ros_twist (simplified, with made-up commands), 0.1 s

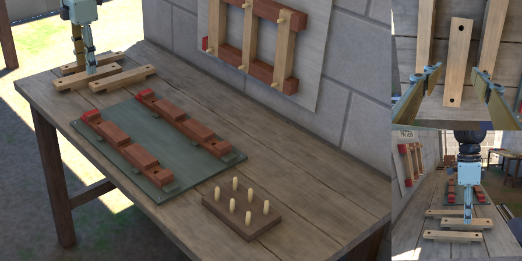R 784 554 876, -1 -2 -100, -9 -100 2, 72. Camera 74 -920 1693, 52 64 -57, 78 -63 0

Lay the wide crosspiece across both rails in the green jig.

twist: {linear: {x: 0.003, y: 0.003, z: -0.006}, angular: {x: 0.00, y: 0.00, z: 0.00}}
gripper: {position: 0.072}
